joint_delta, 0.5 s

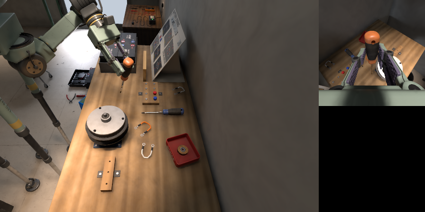R joints -46 110 54 117 78 66 -31, 647 -261 293, 45 -62 -64, -81 -58 -1, 32. Torso joints 596. Camera 649 -766 636, 18 66 -73, 98 -19 7

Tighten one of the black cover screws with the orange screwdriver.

R598517497631845566096468
